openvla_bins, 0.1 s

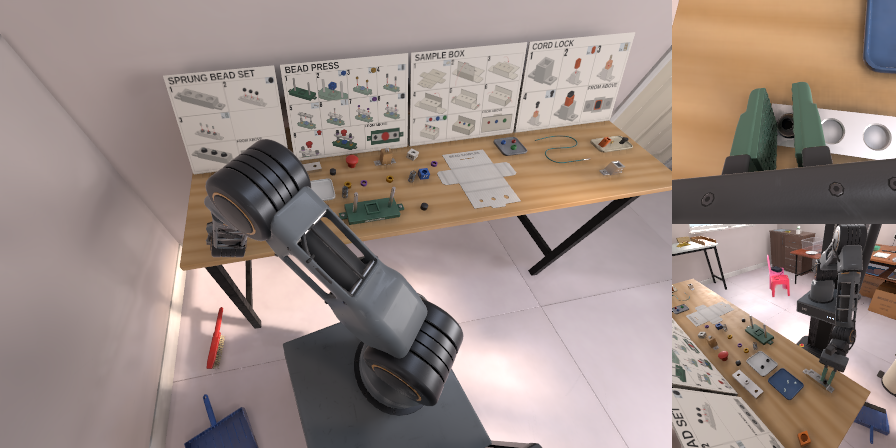R -307 -9 818, -34 -27 90, 90 -35 24, 15. Camera 703, 0 -58 -81

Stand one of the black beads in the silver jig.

128 128 128 128 128 128 83
